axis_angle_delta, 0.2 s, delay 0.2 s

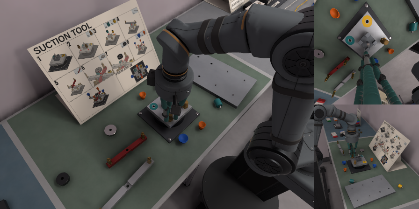R 256 -369 89, 0 0 -100, -100 2 0, 21. Camera 550 -136 675, -41 -41 -82, -71 70 0

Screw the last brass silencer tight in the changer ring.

position: 0.0 0.0 0.0; rotation: 0.00 -0.01 1.00 53.1
